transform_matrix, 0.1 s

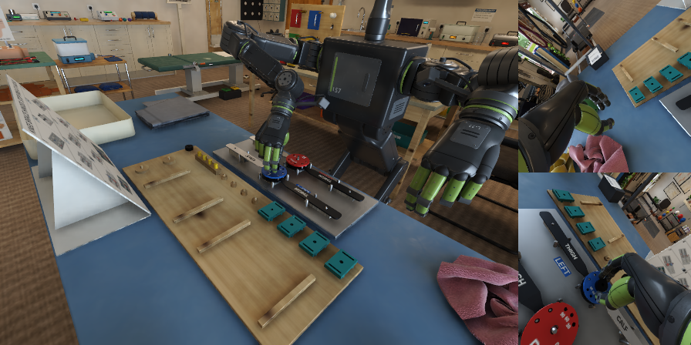R 455 27 63, 1 -2 -100, 90 43 0, 26, tips 15 26 124, 24 66 125, 7 67 125, -10 40 66, -21 39 60. L 479 391 181, 0 1 -100, -100 -1 0, 24, tips 15 -27 125, 24 -67 125, 6 -67 125, -10 -40 66, -21 -39 60. Base. Camera 906 456 440, -57 -62 -55, -76 65 4
right matrix: -0.428 0.904 0.007 0.455 0.904 0.428 -0.020 0.027 -0.021 -0.002 -1.000 0.063; gripper: 0.026; thumb: 0.015 0.026 0.124; index: 0.024 0.066 0.125; middle: 0.007 0.067 0.125; ring: -0.010 0.040 0.066; little: -0.021 0.039 0.060
left matrix: 0.007 -1.000 0.000 0.479 -1.000 -0.007 0.008 0.391 -0.008 0.000 -1.000 0.181; gripper: 0.024; thumb: 0.015 -0.027 0.125; index: 0.024 -0.067 0.125; middle: 0.006 -0.067 0.125; ring: -0.010 -0.040 0.066; little: -0.021 -0.039 0.060
base: 0.000 0.000 0.000

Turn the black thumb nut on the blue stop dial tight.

right matrix: -0.578 0.816 0.002 0.456 0.816 0.578 -0.008 0.026 -0.008 -0.003 -1.000 0.063; gripper: 0.019; thumb: 0.015 0.030 0.124; index: 0.024 0.063 0.125; middle: 0.007 0.063 0.125
left matrix: 0.008 -1.000 -0.002 0.479 -1.000 -0.008 0.008 0.392 -0.008 0.002 -1.000 0.181; thumb: 0.015 -0.027 0.124; little: -0.021 -0.039 0.059
